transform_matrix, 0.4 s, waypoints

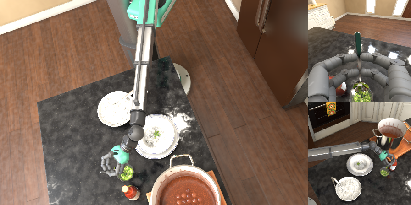R 345 -1050 244, -30 -84 -45, -94 35 -2, 4, tips 18 -11 130, 18 9 130, -18 8 131, -18 -9 131. Camera 840 -1079 1526, -32 31 -90, 88 46 -15
matrix: -0.171 -0.938 -0.302 0.345 -0.422 0.346 -0.838 -1.050 0.890 -0.016 -0.455 0.244; gripper: 0.004; thumb: 0.018 -0.011 0.130; index: 0.018 0.009 0.130; middle: -0.018 0.008 0.131; ring: -0.018 -0.009 0.131

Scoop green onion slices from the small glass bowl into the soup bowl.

matrix: -0.174 -0.938 -0.301 0.345 -0.430 0.347 -0.834 -1.050 0.886 -0.016 -0.463 0.204; gripper: 0.000; thumb: 0.018 -0.009 0.129; index: 0.018 0.005 0.129; middle: -0.018 0.004 0.128; ring: -0.018 -0.004 0.129
